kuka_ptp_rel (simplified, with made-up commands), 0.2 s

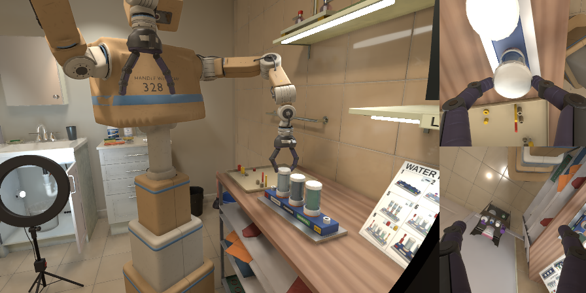R joints 135 27 -95 120 -83 42 93, 293 -187 1301, 0 0 -100, 0 100 0, 126, tips 0 -74 146, 0 74 147. L joints 95 34 -134 85 -50 7 -163, 412 342 970, 0 0 -100, -57 -82 0, 48, tips 0 33 145, 0 -32 146. Torso joints 686. Base. Camera 894 -524 1286, -69 69 -22, 71 70 -2

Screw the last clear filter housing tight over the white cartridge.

L: PTP_REL {A1 0.28, A2 -0.34, A3 -0.74, A4 0.00, A5 0.60, A6 0.31, A7 -4.04}
L: GRIP(25.1)
L: SET_thumb({thumb_x 0.0, thumb_y 33.4, thumb_z 12.7})
L: SET_index({index_x 0.0, index_y -48.1, index_z 23.9})
